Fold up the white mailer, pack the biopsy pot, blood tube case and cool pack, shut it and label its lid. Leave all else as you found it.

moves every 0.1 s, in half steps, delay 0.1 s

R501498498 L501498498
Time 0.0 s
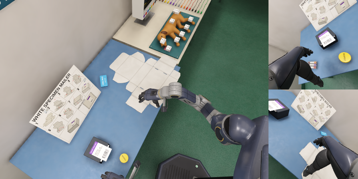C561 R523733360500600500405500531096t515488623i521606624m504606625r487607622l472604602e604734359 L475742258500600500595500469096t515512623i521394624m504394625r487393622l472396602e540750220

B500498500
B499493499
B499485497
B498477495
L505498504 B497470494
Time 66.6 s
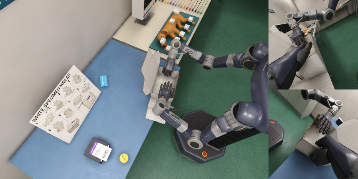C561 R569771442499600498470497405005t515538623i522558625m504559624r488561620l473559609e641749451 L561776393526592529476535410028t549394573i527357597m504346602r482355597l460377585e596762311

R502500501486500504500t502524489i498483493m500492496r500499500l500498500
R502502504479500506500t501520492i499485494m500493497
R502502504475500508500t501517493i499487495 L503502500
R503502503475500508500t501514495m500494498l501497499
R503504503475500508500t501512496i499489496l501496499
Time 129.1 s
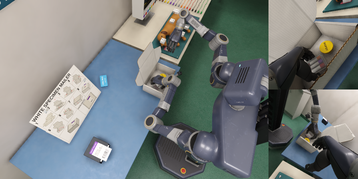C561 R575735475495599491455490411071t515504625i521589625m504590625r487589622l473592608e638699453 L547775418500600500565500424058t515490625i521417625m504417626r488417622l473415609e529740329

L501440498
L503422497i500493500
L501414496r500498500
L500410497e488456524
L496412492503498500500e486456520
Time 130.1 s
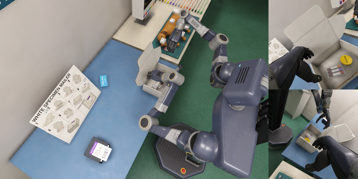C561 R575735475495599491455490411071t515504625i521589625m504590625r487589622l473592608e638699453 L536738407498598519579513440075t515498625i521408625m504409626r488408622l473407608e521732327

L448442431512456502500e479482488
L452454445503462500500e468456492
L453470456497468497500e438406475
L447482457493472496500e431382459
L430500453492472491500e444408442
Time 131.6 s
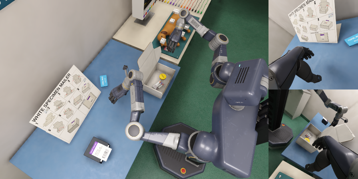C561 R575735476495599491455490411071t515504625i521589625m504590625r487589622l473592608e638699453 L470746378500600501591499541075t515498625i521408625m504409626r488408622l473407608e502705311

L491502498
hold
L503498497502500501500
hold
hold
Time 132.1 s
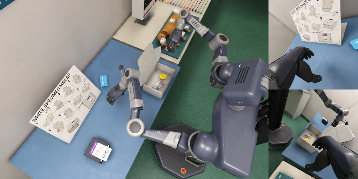C561 R575735475495599491455490411071t515504625i521589625m504590625r487589622l473592608e638699453 L469746378500600500590500544075t515498625i521408625m504409626r488408622l473407608e503704313

L501500498e506524508
Le513546513
Le517554517
Le520552519
Le523548522
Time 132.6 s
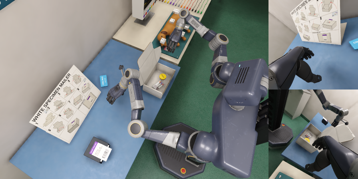C561 R575735475495599491455490411071t515504625i521589625m504590625r487589622l473592608e638699453 L469746379500600500590500544075t515498625i521408625m504409626r488408622l473407608e505712314

Le528548523
Le531546525
Le529538524
Le532534527
Le536532529
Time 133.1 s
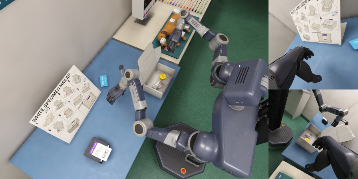C561 R575735475495599491455490411071t515504625i521589625m504590625r487589622l473592608e638699453 L469746378500600500590500544075t515498625i521408625m504409626r488408622l473407608e512725320

Le537530530
Le537526530
Le537520533
Le539516532
Le540514533
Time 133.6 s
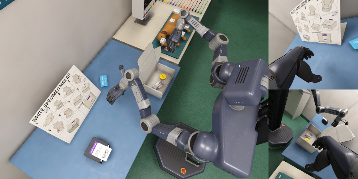C561 R575735475495599491455490411071t515504625i521589625m504590625r487589622l473592608e638699453 L469746379500600500590500544075t515498625i521408625m504409626r488408622l473407608e522733328

Le532508527
hold
hold
hold
hold
hold
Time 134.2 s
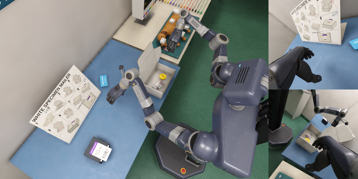C561 R575735475495599491455490411071t515504625i521589625m504590625r487589622l473592608e638699453 L469746379500600500590500544075t515498625i521408625m504409626r488408622l473407608e529735333

B504501497
B512504491
B523508482
B533511474
B542513468
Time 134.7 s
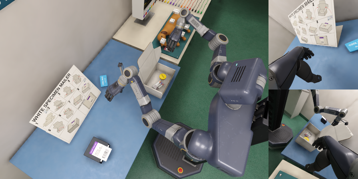C561 R575734478495599491452490413071t515504625i521589625m504590625r487589622l473592608e636699453 L465746385500600500592500540075t515498625i521408625m504409626r488408622l473407608e524735336

B547514465
B550515462
B550515461
B548514463
B543513467
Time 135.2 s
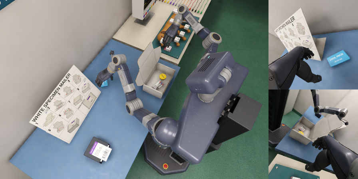C561 R569735489494599492440490421071t515504625i521589625m504590625r487589622l473592608e628699455 L447746413500600500596500527075t515498625i521408625m504409626r488408622l473407608e500735355

B535511473
B526509479
B516505487
hold
hold
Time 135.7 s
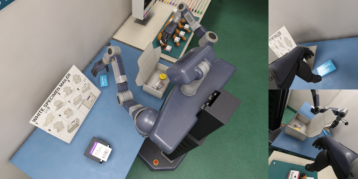C561 R567735496493599492434490426071t515504625i521589625m504590625r487589622l473592608e623699457 L440746430500600500598500519075t515498625i521408625m504409626r488408622l473407608e486735369

hold
hold
hold
hold
hold
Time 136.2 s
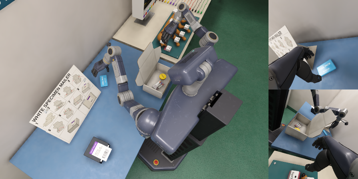C561 R567735495493599492434490426071t515504625i521589625m504590625r487589622l473592608e623699457 L440746429500600500598500519075t515498625i521408625m504409626r488408622l473407608e486735369

hold
hold
hold
L505516519503498497500
L509534536502498494500
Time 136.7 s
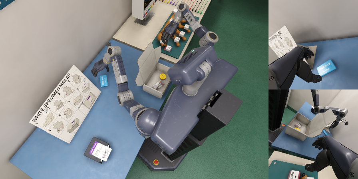C561 R568735495493599492434490426071t515504625i521589625m504590625r487589622l473592608e623699457 L440748431501600501598499520075t515498625i521408625m504409626r488408622l473407608e486735370

L507550524504498501500
L499556502506500508500
L492550475501502506500
L489534460496502499500
L493518471
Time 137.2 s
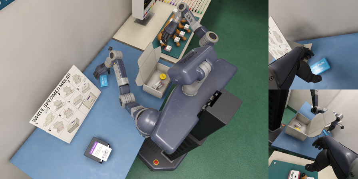C561 R568735495493599492434490426071t515504625i521589625m504590625r487589622l473592608e623699457 L440760431499600501598501519075t515498625i521408625m504409626r488408622l473407608e488740367

L499504489498500499500
hold
L500498497
hold
hold
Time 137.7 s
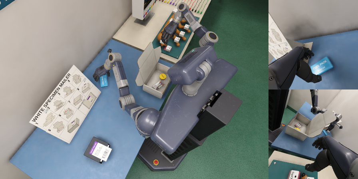C561 R568735496493599492434490426071t515504625i521589625m504590625r487589622l473592608e623699457 L440761429500600500598500519075t515498625i521408625m504409626r488408622l473407608e488742365

hold
L501500496
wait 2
L500498497
hold
L500508497
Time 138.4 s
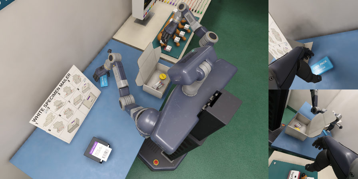C561 R568735496493599492434490426071t515504625i521589625m504590625r487589622l473592608e623699457 L440762429500600500598500519075t515498625i521408625m504409626r488408622l473407608e488742365

L500526497
L500542497
L500550497
L500546497
L500540497
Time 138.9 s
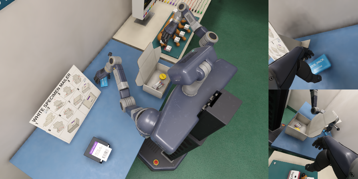C561 R568735496493599492434490426071t515504625i521589625m504590625r487589622l473592608e623699457 L439771429500600500598500519075t515498625i521408625m504409626r488408622l473407608e489745363

L500526497
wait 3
L500500497
Lt500497500i500504500m500504500r500504500l500508502
Lt500496500i500505500m500505500r500505500l500510502
Lt500496500i500505500r500505500
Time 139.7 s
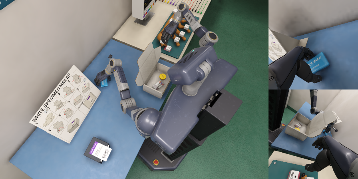C561 R568735495493599492434490426071t515504625i521589625m504590625r487589622l473592608e623699457 L439776429500600500598500519074t515498625i521409625m504410625r488409622l473408608e490747362

Lt500496500i500505500m500505500r500505500l499505500
Lt500496500i500505500m500505500r500505500l499504500
Lt500496500i500505500m500505500r500505500l500504500
Lt500496500i500505500m500505500r500505500l500504500
Lt500496500i500505500m500505500r500505500l500504500
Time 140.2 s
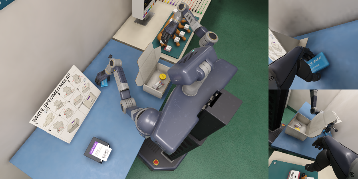C561 R568735495493599492434490426071t515504625i521589625m504590625r487589622l473592608e623699457 L439776429500600500598500519059t515491625i521417625m504417625r488417622l472420609e490747362

Lt500496500i500505500m500505500r500505500l500504500
Lt500501500i500501500m500505500r500505500l500504500
Lt500499500m501500500r500501500l500501500
Lt500492500i500503500m500500499
Lt500485498i500506499m500501499r500501500
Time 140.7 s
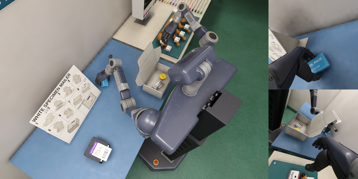C561 R568735495493599492434490426071t515504625i521589625m504590625r487589622l473592608e623699457 L439776429500600500598500519054t515490625i521421625m504421625r488422622l473425609e490747362

Lt500483498i500507499m500503499
Lt500486498i500508499m500504499
Lt500485498i500510499m500506499l500501500
Lr500503499
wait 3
L501498498
L503498500
hold
hold
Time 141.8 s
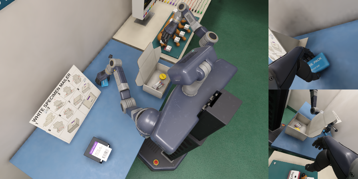C561 R568735495493599492434490426071t515504625i521589625m504590625r487589622l473592608e623699457 L439776429500600500598500519051t516488624i521422625m504422625r487422621l473426609e490747362

hold
L500472497
L501442496500502500500
L509424489500514500500
L518424481500526500500
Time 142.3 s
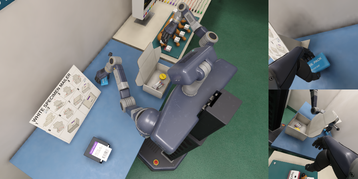C561 R568735496493599492434490426071t515504625i521589625m504590625r487589622l473592608e623699457 L440768429500600500599500517051t516488624i521422625m504422625r487422621l473426609e489745363

L528442469500540500500
L536460462500552500500
L540470461500556500500t499484499i500508499m500504500
L539470462500558500500
L537470461498558499500
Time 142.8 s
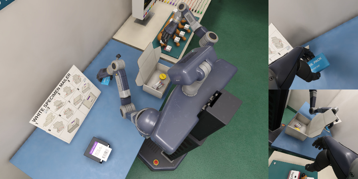C561 R568735495493599492434490426071t515504625i521589625m504590625r487589622l473592608e623699457 L449755420500600500596500473052t515488624i521422625m504422625r487422621l473426609e489752355

L537470461498558499500
L535468461500558500500
L530464460500556500500
L527460458500556500500
L524458458500556500500e472492490
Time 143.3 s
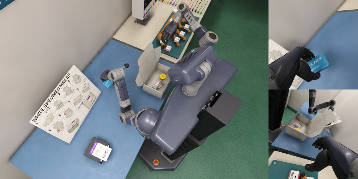C561 R568735495493599492434490426071t515504625i521589625m504590625r487589622l473592608e623699457 L459745409499600500564501423051t515488625i521422625m504422625r487422621l473426609e488757346

L516456459498550499500
L505454460498540499500e454476496
L499450460501536498500e418464464
L495444447501536498500e385446426
L491442428498534499500e386436409
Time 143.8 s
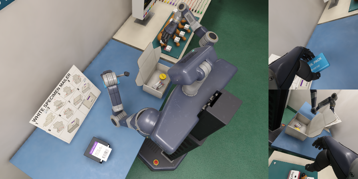C561 R568735496493599492434490426071t515504625i521589625m504590625r487589622l473592608e623699457 L461732398499600501528501404051t515488625i521422625m504422625r487422621l473426609e469749337

L503446414498536499500e411440404
L519454407500540497500e438448402
L530462403500546497500e459458402
L536468403500550497500e474464406
L531472402500554497500e485468405
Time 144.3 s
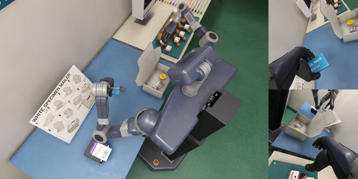C561 R568735495493599492434490426071t515504625i521589625m504590625r487589622l473592608e623699457 L465721375499600500492500400051t515488625i521422625m504422625r487422621l473426609e454737316

L523476400500554497500e496466401
L507482413500544497500e502470409
L491486433500532497500e507474425
L488492461500518497500e506482455
L493496486
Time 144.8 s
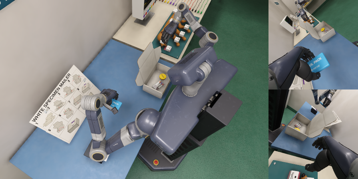C561 R567734495493599492434490426071t515504625i521589625m504590625r487589622l473592608e622699457 L467716353500600501452501412051t515488625i521422625m504422625r487422621l473426609e454728289

hold
hold
hold
B497497501
B492491504
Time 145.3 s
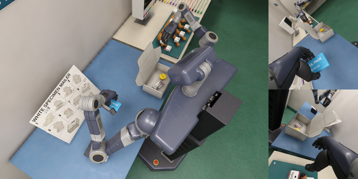C561 R567735495493599492434490426071t515504625i521589625m504590625r487589622l473592608e622699457 L467716353501600500452500412051t515488625i521422625m504422625r487422621l473426609e453728289

B486483508
B479476511
B473469514
B468463517
B465458519
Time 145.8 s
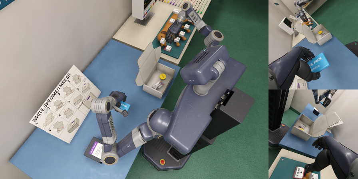C561 R577734497494599492437490423071t515504625i521589625m504590625r487589622l473592608e633699460 L483716350501600500456501410051t515488625i521422625m504422625r487422621l473426609e469728287

B461454520
B459451522
B458450523
B457449523
B457449522
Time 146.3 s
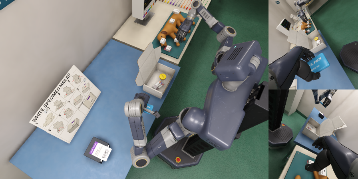C561 R601735503494599492444490418071t515504625i521589625m504590625r487589622l473592608e661699472 L520716348501600500464501407051t515488625i521422625m504422625r487422621l473426609e515728283

B459451522
B462454521
B465458519
B469464516
B473470514
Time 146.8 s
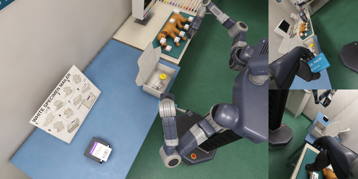C561 R619735509495599491450490414071t515504625i521589625m504590625r487589622l473592608e678699481 L549716349500600500471500404051t515488625i521422625m504422625r487422621l473426609e545728284

B479476511
B485483508
Lt500484498i499509499r501501500 B492490505
L498502496500500500500
hold
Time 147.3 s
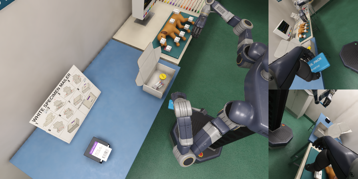C561 R627735512495599491453490412071t515504625i521589625m504590625r487589622l473592608e688699487 L562716349500600500474500403051t515488625i521422625m504422625r488422621l473426609e563728284

L498500496
hold
hold
hold
hold
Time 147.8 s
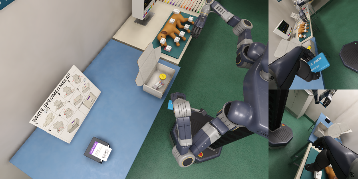C561 R626735511495599491453490412071t515504625i521589625m504590625r487589622l473592608e688699487 L562716349500600500474500403051t515488625i520422625m503422626r488421622l473426609e563728284

hold
L503508518500486500500e503496490
L504518542500472500500e505488481
L497524557500466500500e501476480
L488528568502462501500e493478496
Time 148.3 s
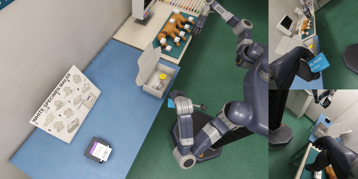C561 R626735511495599491453490412071t515504625i521589625m504590625r487589622l473592608e688699487 L562719355500600500488500401051t515488625i520422625m503422626r488421622l473426609e564727282

L483530571502460501500e483486514
L483530574502458501500
L483530574502458501500
L483530574502460501500
L483530574502460501500
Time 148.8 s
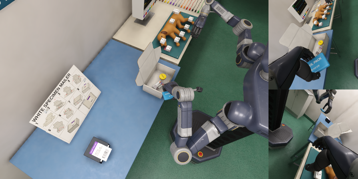C561 R626735512495599491453490412071t515504625i521589625m504590625r487589622l473592608e688699487 L557727376500600500526500403051t515488625i520422625m503422626r488421622l473426609e559722287

L483530574502458501500
L483530574502458501500
L483530574502458501500
L483530574500458500500
L483530574500460500500e480488587
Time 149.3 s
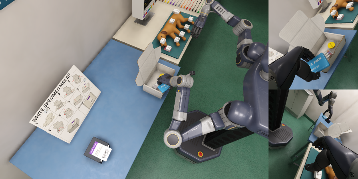C561 R626735512495599491453490412071t515504625i521589625m504590625r487589622l473592608e688699487 L552736397500600500561500421051t515488625i520422625m503422626r488421622l473426609e550719305

L483530574502460501500e486488587
L483528571502460501500
L486524561502464501500
L489520548502472501500
L494512526502484501500
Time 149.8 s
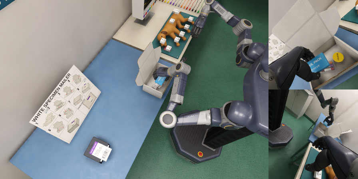C561 R626735512495599491453490412071t515504625i521589625m504590625r487589622l473592608e689699487 L547744416500600500585500447051t515488625i520422625m503422626r488421622l473426609e547717328

hold
L501498496
hold
L501502498
L501522498
